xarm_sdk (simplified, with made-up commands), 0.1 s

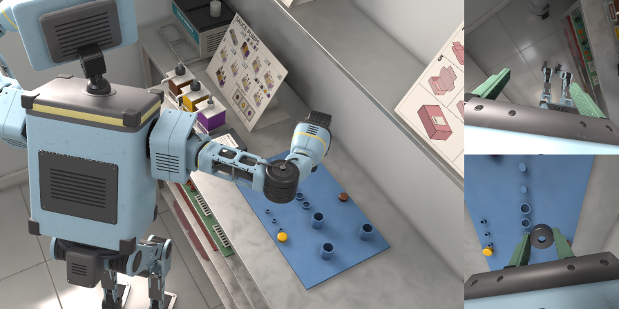R 272 -654 143, -1 -1 -100, 83 -56 -1, 40. L 358 243 407, 0 0 -100, 0 -100 0, 110. Base. Camera -948 -633 1578, 64 14 -76, 22 -97 1
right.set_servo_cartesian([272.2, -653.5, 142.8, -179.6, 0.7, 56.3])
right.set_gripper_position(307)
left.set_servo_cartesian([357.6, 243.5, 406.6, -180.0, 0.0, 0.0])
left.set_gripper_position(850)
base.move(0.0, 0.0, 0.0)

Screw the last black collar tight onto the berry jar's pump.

right.set_servo_cartesian([296.7, -609.2, 157.0, -179.8, 0.2, 65.2])
right.set_gripper_position(5)
left.set_servo_cartesian([357.4, 243.4, 407.9, -180.0, -0.1, 0.0])
base.move(0.0, -0.1, 0.0)
